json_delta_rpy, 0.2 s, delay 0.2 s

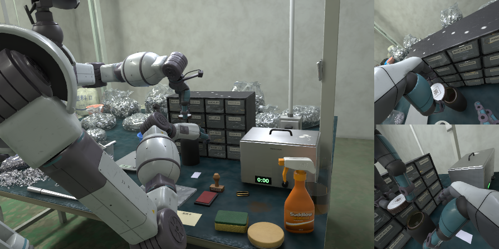R 594 363 878, 28 74 -61, 94 -34 1, 112, tips 22 -8 153, 30 123 154, 6 124 154. L 604 430 975, -1 0 -100, -35 -94 1, 52, tips 22 -23 153, 30 -95 155, 6 -96 154. Camera 209 -842 1293, 29 92 -27, 95 -32 -7

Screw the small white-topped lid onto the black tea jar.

{"right": {"position": {"x": 6.5, "y": 21.5, "z": -21.5}, "grip": 0.89, "index": {"index_x": 0.0, "index_y": -0.9, "index_z": 0.0}}, "left": {"position": {"x": -0.3, "y": -0.3, "z": 0.3}, "rotation": {"roll": 0.0, "pitch": 0.0, "yaw": 0.2}, "grip": 0.31}}
